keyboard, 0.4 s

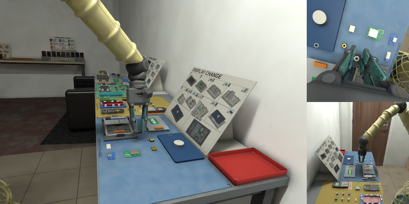R -39 296 647, 8 97 -24, -95 0 -30, 21. Base. Camera 354, 2 29 96, 100 -5 0

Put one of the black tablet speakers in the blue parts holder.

> d10 f27 s19 x8
